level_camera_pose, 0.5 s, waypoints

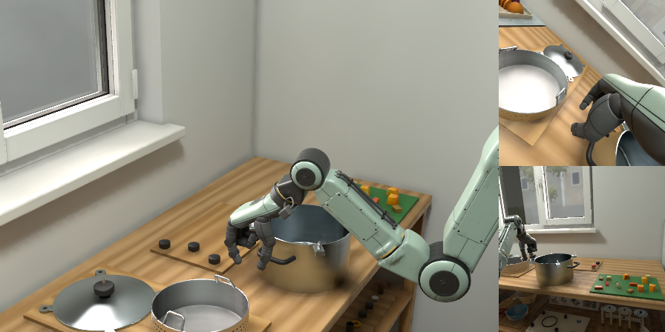R 18 762 1348, 1 100 1, -91 1 41, 21, tips 20 28 148, 20 84 150, 8 52 89, -13 48 80. Base. Camera 1662, 1 37 93, 100 -2 0
R504690587501600501409501541021t500500500i500500500m500500500r500500500 B500500500

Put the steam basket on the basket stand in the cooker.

R503697586500600500408500539021
